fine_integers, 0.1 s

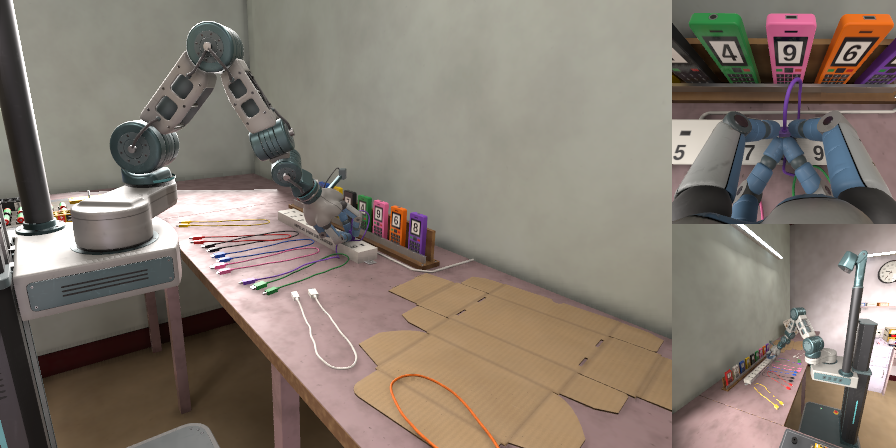R 599 -32 47, 67 -1 -75, -53 -70 -47, 7, tips 0 -18 155, 20 0 155, 0 7 151, -9 0 151. Base. Camera -40 -921 416, 54 79 -30, 83 -56 1
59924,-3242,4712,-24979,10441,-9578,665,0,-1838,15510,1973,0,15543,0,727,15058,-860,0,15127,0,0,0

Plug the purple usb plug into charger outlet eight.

59752,-3288,4752,-24996,10446,-9598,0,0,1338,13272,-2574,0,11692,0,-2537,12024,2533,0,11984,-9,0,2
